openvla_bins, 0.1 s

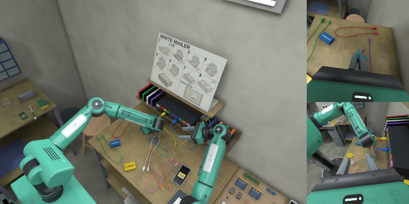R 159 167 1134, -81 10 58, 40 -64 66, 50. L -69 176 1447, -46 19 87, 72 -49 49, 8. Base. Camera 1256, -1 -72 -69

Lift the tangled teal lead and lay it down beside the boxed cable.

128 128 128 128 128 128 116 128 122 115 120 132 121 0 128 128 128
